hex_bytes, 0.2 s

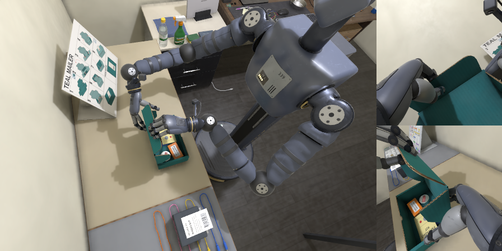R -79 790 407, 69 68 -25, -45 13 -88, 96, tips 15 -10 124, 21 105 124, 4 104 125, -12 104 122, -28 102 103. L -58 684 309, -80 58 -15, 57 82 10, 0, tips 14 -42 123, 19 -54 125, 4 -53 125, -13 -51 122, -29 -53 110. Base. Camera 1747, 11 90 43, 99 -12 0

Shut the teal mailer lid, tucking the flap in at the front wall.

8008008008008008000008008008008008008008008008008008008008008008008058267E79707C27D5FFF8008008007FE7F48088008008008028047F281380A7F8800800800
